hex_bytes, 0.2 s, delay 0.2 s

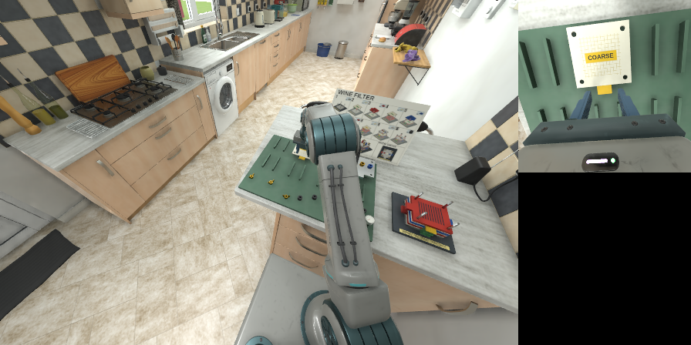R 224 600 643, 8 98 16, 89 0 -45, 48. Base. Camera 670, 0 76 65, 100 0 0

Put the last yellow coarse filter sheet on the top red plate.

7CC8008EA80A8027C68FD800800800
